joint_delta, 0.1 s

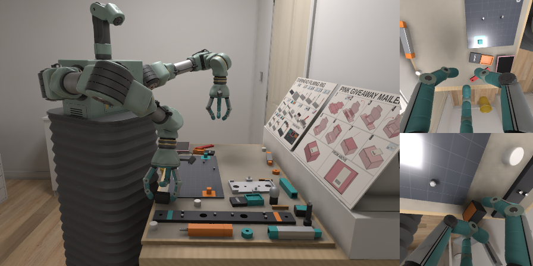R joints 97 18 -121 118 -129 92 -37, 412 -125 31, 10 -26 -96, 34 -90 28, 58, tips 0 29 102, 36 21 147, -35 21 147. L joints 133 71 -126 127 -110 104 -104, 356 358 202, -1 0 -100, -54 -84 0, 36, tips 0 26 146, 22 -13 146, -23 -13 146. Torso joints 424. Base. Camera 935 -778 455, -50 83 -25, 86 52 1

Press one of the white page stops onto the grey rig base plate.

R497500499500496498502501i499500500m501500500 L500500500501500500500499t500500500i500500500m500500500 B500500500
